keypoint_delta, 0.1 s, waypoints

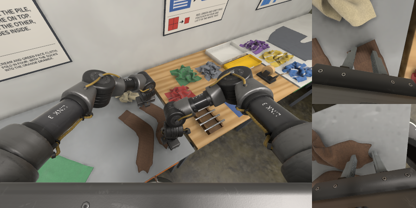R 67 722 251, -3 100 6, 45 7 -89, 39. L -76 719 513, -12 94 31, 93 0 37, 38. Base. Head 0 54. Camera 1561, 0 81 58, 100 0 0

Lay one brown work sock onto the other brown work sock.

R500499500 L500500500500499500500499500 B500500499 E504497
